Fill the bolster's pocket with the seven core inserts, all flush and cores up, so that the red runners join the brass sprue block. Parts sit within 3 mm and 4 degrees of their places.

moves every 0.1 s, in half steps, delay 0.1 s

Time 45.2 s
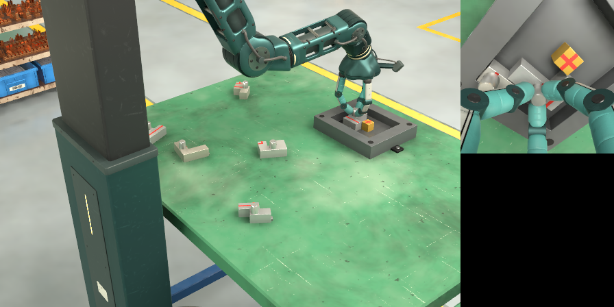C532 R576688603499600495437495423010t500487651i512507652m489507651e508630560

R500500498t500499500i501500500m499500500
Rt500499500
R500500500t500498500i501501500m499501500
Rt500498500i501501500m499501500
Rt500494500i505503500m495503500
R500500500t500490500i509505500m491505500
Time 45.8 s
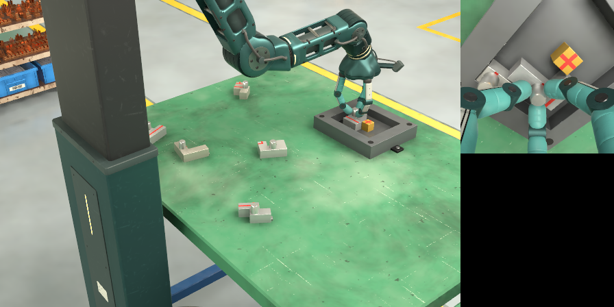C532 R576688603499600495437495423016t500484652i515508652m486508652e508630560

Ri507504500
hold
R500492500
R498466502500494500500t500499500
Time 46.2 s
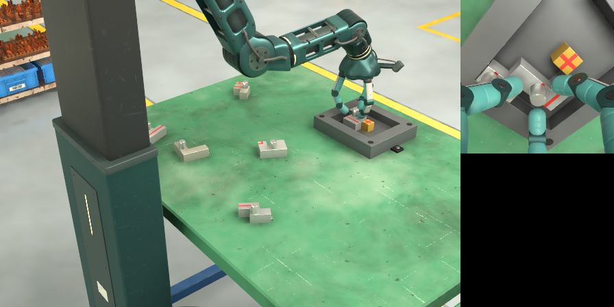C532 R576688603499600495437495423034t500475652i522513652m478513652e508630560

R492448506500480500500t500500501
R482460516502448500500t500500501
R473482527502418502500
R469494529502406502500
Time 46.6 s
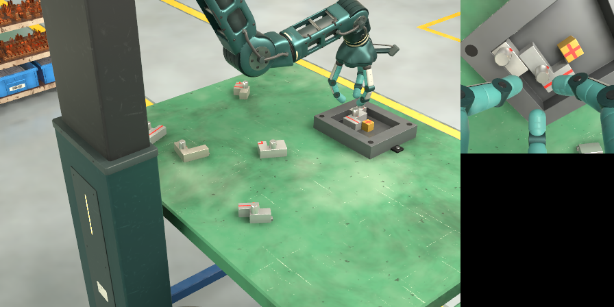C532 R573680605500600495460496408035t500474653i522513652m477513652e508630560

R469500531504404502500
R469502531504404504500
R469500531502402504500
R469500531502402504500
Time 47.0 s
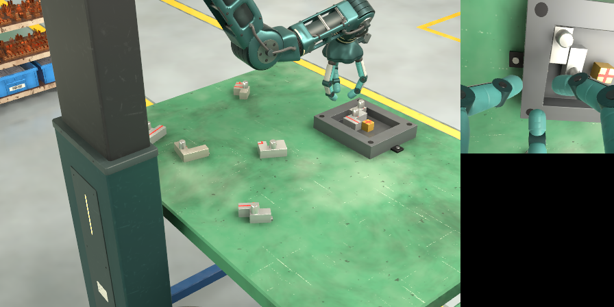C532 R566680612502600498531497405035t500474653i522513652m477513652e512627563

R469500529502408504500
R476500523502428504500
R484498516500452504500
R492498508500476502500
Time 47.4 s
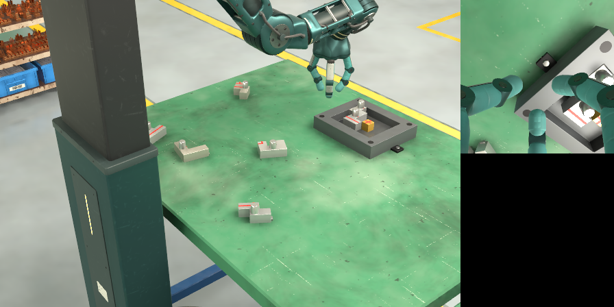C532 R561680617501600500580499440035t500474653i522513652m477513652e518622570

hold
hold
hold
hold
hold
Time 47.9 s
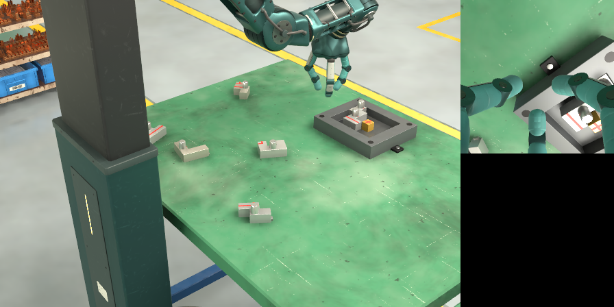C532 R560680618500600500583500445035t500474653i522513652m477513652e519620572

R502502500
hold
R502500498
hold
hold
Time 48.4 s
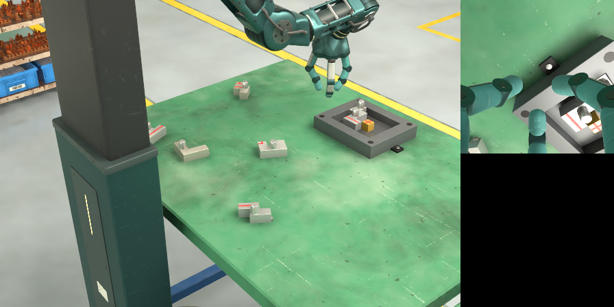C532 R560680618500600500583500445035t500474653i522513652m477513652e520620572

B499500500
B494500500
B486500500
B475500500
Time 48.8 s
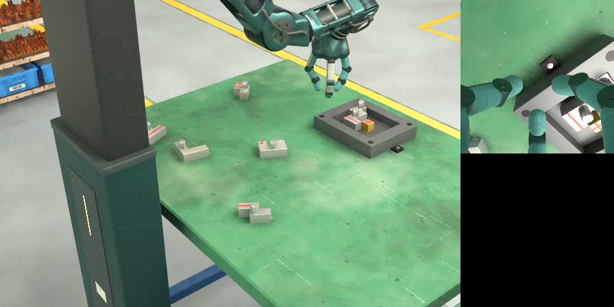C532 R559680617500600500583500445035t500474653i522513652m477513652e519620571

B465500500
B457500500
B450500500
B443500499
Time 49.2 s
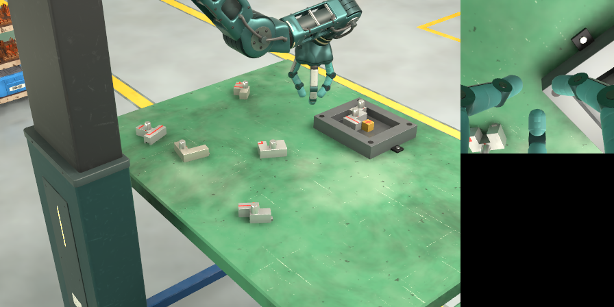C532 R546680607500600500583500445035t500474653i522513652m477513652e508620563

B438500499
B435500500
B432500500
B431500500
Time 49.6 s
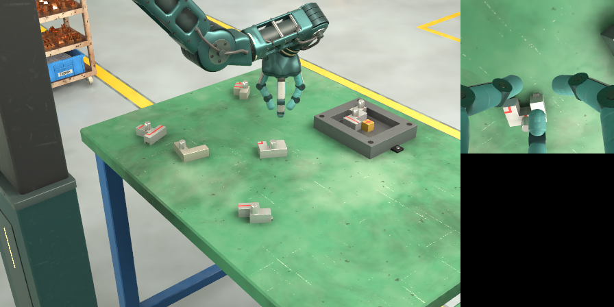C532 R525680591500600500583500445035t500474653i522513652m477513652e487620547

B432500500
B435500500
B438500499
B443500499
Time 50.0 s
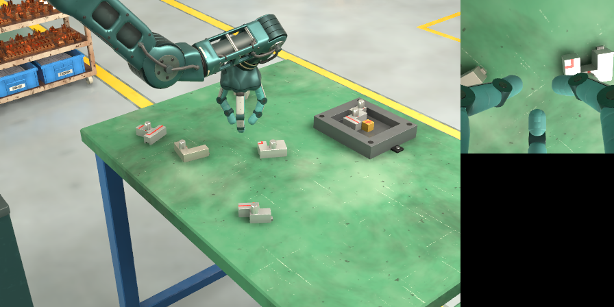C532 R501680572500600500583500445035t500474653i522513652m477513652e463620529

B450500500
B458500500
B466500500
B475500500
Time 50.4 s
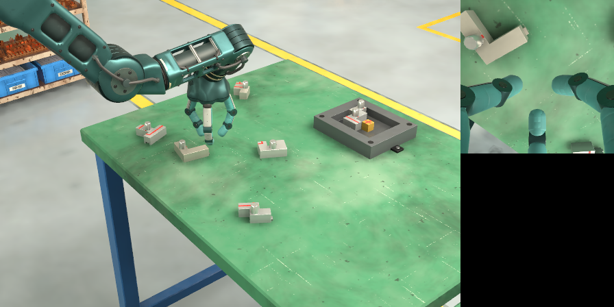C532 R484679560500600500583500445035t500474653i522513652m477513652e446620515

B484500500
hold
hold
hold
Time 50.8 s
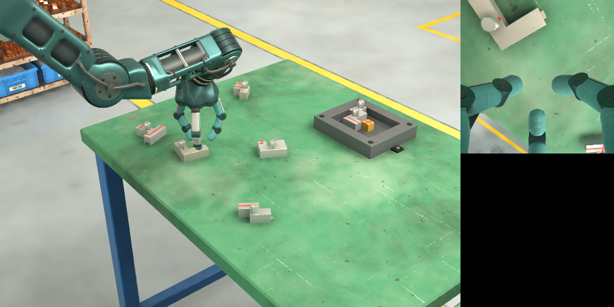C532 R480679556500600500583500445035t500474653i522513652m477513652e440620511

hold
hold
hold
R484502518500510500500
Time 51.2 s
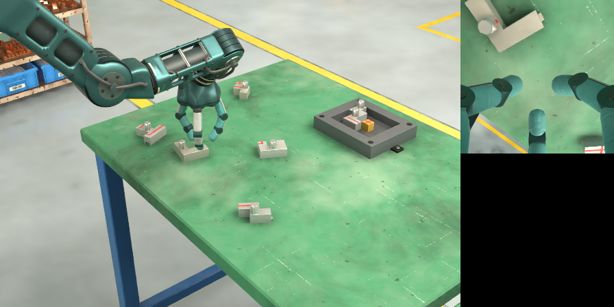C532 R481680557500600500583500445035t500474653i522513652m477513652e440620511

R471508541500520500500
R457512559500530500500
R451512567500536500500
R455510555500532500500
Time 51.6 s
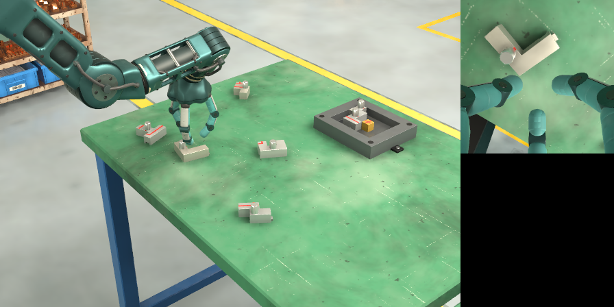C532 R473682566500600499573500431035t500474653i522513652m477513652e436622513

R469506539502522500500
R484504518502510500500
hold
hold
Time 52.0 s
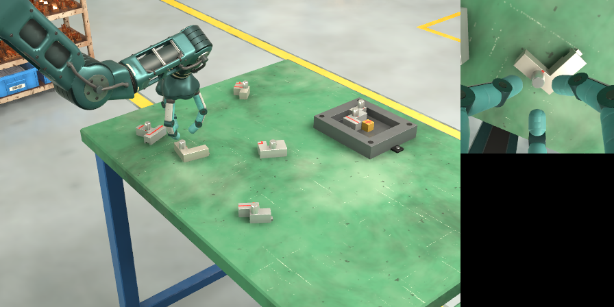C532 R468683573500600499562500422035t500474653i522513652m477513652e431624515

hold
hold
R500522500t500505500i496498500m503498500
R500542498
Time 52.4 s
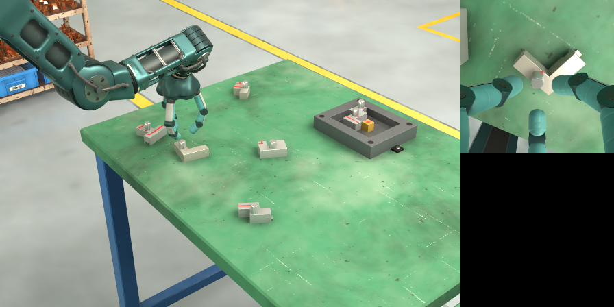C532 R468683573500600500563500422035t500475653i522513652m477513652e431624514

R500540498t500505500i496498500m503498500
R500530500t500505500i496498500m504498500
R500516500t500505500i496498500
Rt500505500i496498500m504498500
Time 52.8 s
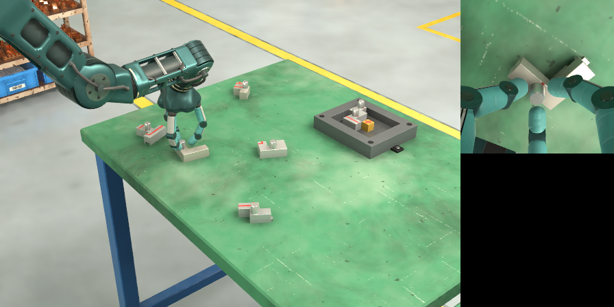C532 R468691573500600500563500422023t500481653i517510652m481511652e431623515

Rt500505500i496498500m504498500
Rt500505500i496498500m504498500
Rt500500499i496498500m504498500
Ri495497500m504498500
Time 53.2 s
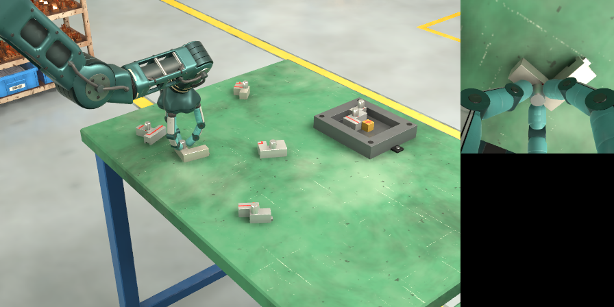C532 R468691573500600500563500422014t500486653i513508653m485508652e431623515

Rt500503499i498499499m501500500
Rt500514495i487493492m512493493
Rt500523488i476486482m523486483
Rt500528483i469482474m531482475
Rt500526483
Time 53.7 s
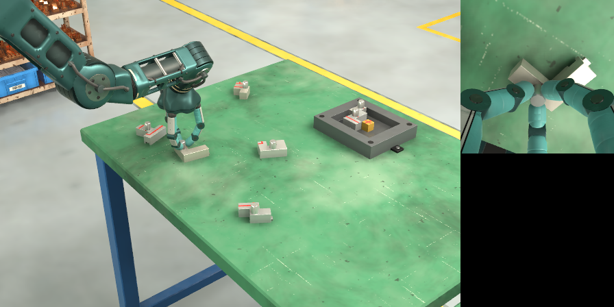C532 R468691573500600500563500422010t500488652i512507652m487507652e431623515

Rt500523486i473484479m527484480
Rt500518490i478487485m521487486
hold
hold
R502498500
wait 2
R500472500
R504446500500504500500
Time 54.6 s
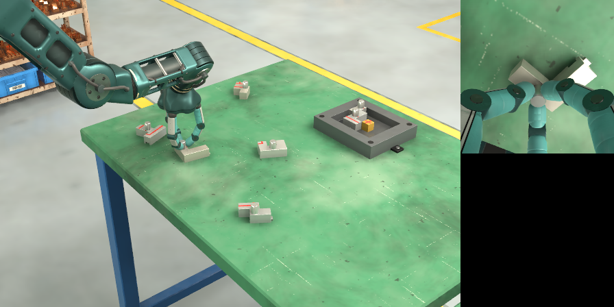C532 R468692573500600500563500422010t500488652i511507652m487507652e431623515

R524438493500524498500t500520488i475485481m524485482
R546444485500546498500t500523486i472484478m527484479
R564460479500560498500t500525484i470482475m530483476
R572476476498566496500
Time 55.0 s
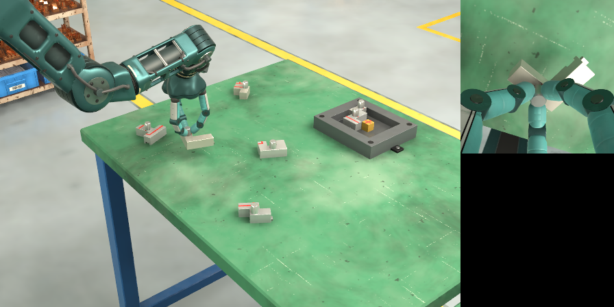C532 R473680572500600500548500412010t500488652i512507652m487507652e431624513

R574486476498568496500
R574486478498568496500
R574486476498570498500
R572484476498568498500
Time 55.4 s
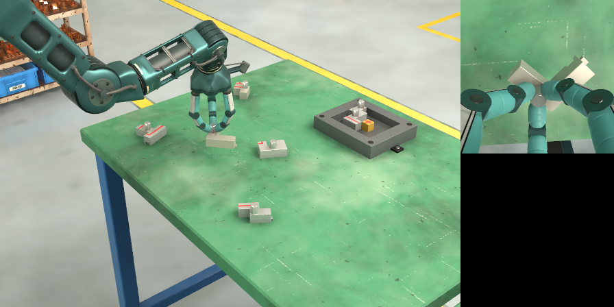C532 R489677566501600498499498400009t500489652i511507652m488507652e435623511

R574484476496568496500
R572486478496566496500
R558488483498554498500
R538490487498536498500
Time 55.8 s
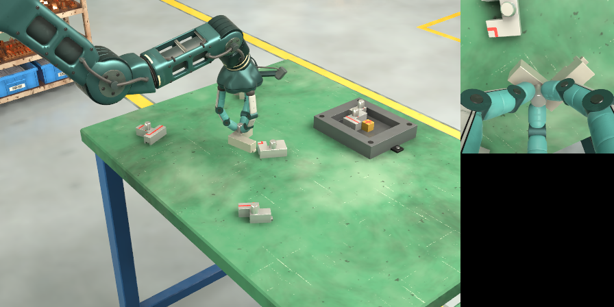C532 R505674561500600495450496414009t500489652i511507652m488507652e441619512

R516494494498518498500
hold
R498496500
hold
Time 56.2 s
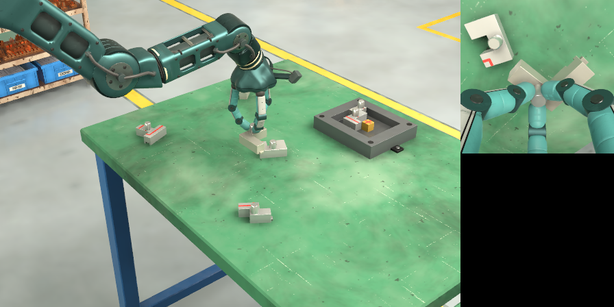C532 R510674560500600495436496424009t500489652i511507652m488507652e443617513

hold
B506500500
B517500500
B529500500
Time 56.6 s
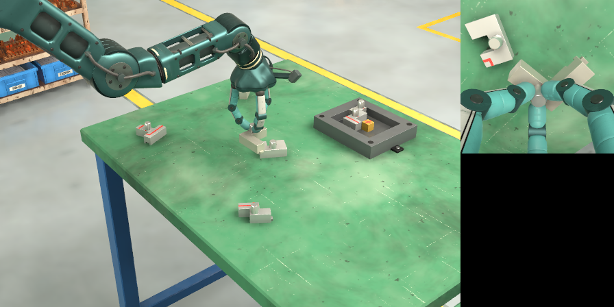C532 R511673560500600495436496423009t500489652i511507652m488507652e444617514

B539500500
Rt500524485i469482474 B549500500
B556500500
B562500501
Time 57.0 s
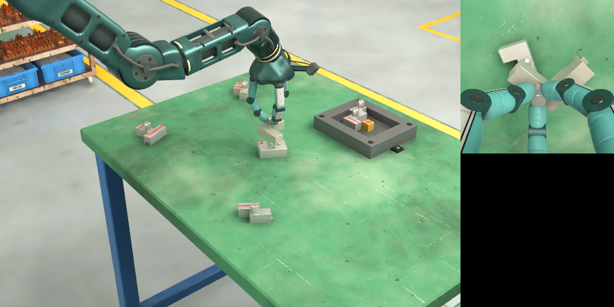C532 R523673570501600495436496423009t500489652i511507652m488507652e457617523

B565500501
B565500500
B563500500
B559500500
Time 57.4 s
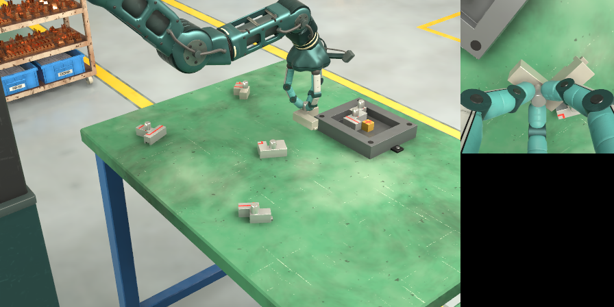C532 R546673587500600495436496423009t500489652i511507652m488507652e479617540

B553500501
B545500501
B535500500
B524500500
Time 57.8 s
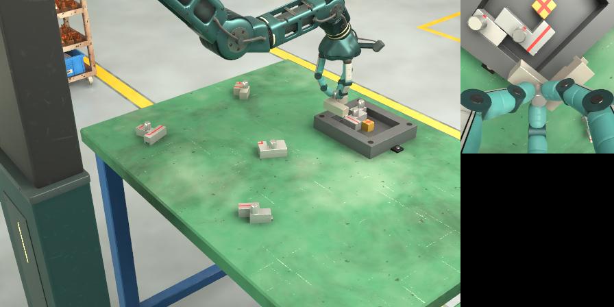C532 R565674602500600495436496423009t500489652i511507652m488507652e497617554

B513500500
hold
hold
hold
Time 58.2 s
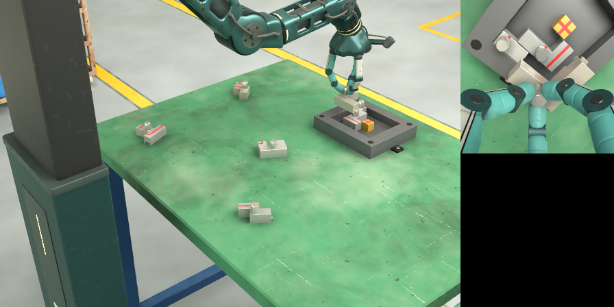C532 R570674606500600495436496423009t500489652i511507652m488507652e503617559

hold
hold
R502500500
R498506496
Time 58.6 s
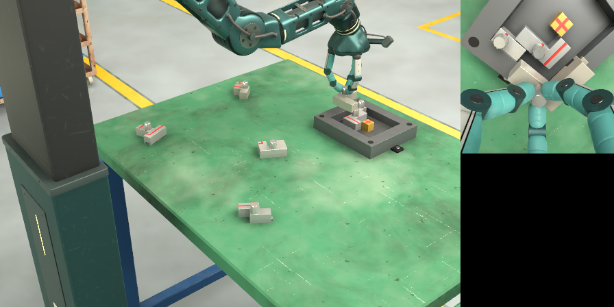C532 R569673605500600495436496423009t500489652i511507652m488507652e503617558

R494512494
R496512494
R498510498t500523486
hold
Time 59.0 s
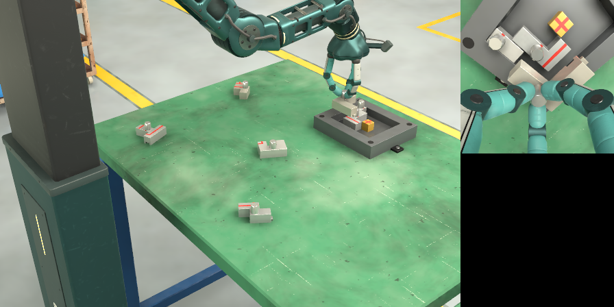C532 R569676604500600495436496423009t500489652i511507652m488507652e502617558

R500500500
hold
hold
hold
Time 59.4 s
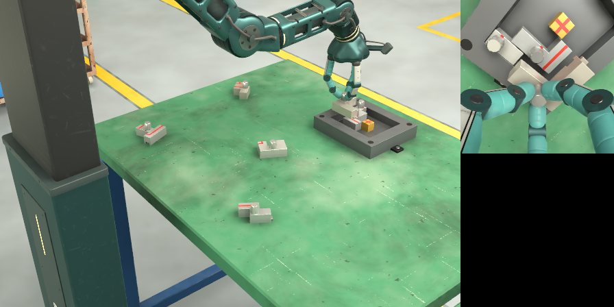C532 R569677604500600495436496423009t500489652i511507652m488507652e502617558

hold
hold
R498498500
hold
